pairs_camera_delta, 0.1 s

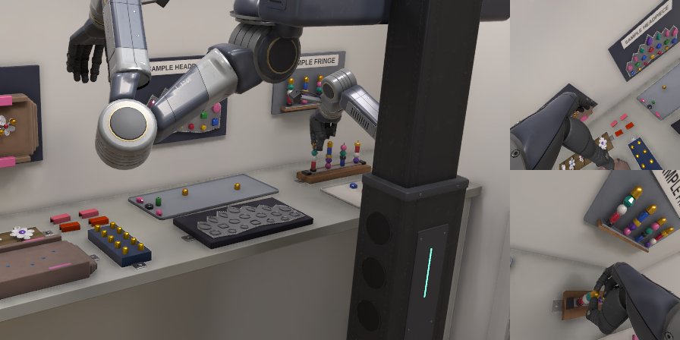R 163 -54 1899, -7 93 35, -11 -36 93, 3, tips 18 33 106, 18 59 108, 6 44 66, -10 40 59, -21 40 53. L -300 -173 1392, -5 95 31, 57 28 -77, 96, tips 15 12 123, 21 -106 124, 4 -106 125, -13 -107 122, -28 -104 102. Base. Camera 1434, 6 -95 -31

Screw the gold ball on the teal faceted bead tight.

R: position x=+1 y=+2 z=-1 rotation rx=-1.2 ry=+20.8 rz=+6.4 grip=-3 thumb thumb_x=+0 thumb_y=+2 thumb_z=-2 index index_x=+1 index_y=-4 index_z=-2 middle middle_x=+0 middle_y=+0 middle_z=-1 ring ring_x=+0 ring_y=+1 ring_z=-1 little little_x=+0 little_y=+1 little_z=-1 | L: position x=+0 y=+0 z=+1 rotation rx=+0.0 ry=+0.0 rz=+0.1 | base forward=+0 left=+0 turn_left=+0.0
